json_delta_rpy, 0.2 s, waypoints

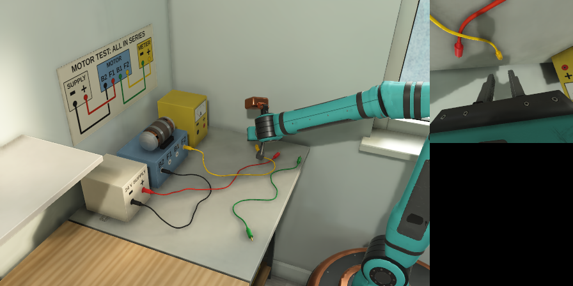R 565 -249 70, 30 -72 -62, 93 38 0, 30. Camera 270 1042 854, 29 -80 -52, -94 -34 0

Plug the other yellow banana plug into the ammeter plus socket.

{"arm": {"position": {"x": 4.8, "y": -8.3, "z": -18.1}, "rotation": {"roll": 0.0, "pitch": 0.1, "yaw": 0.5}}}
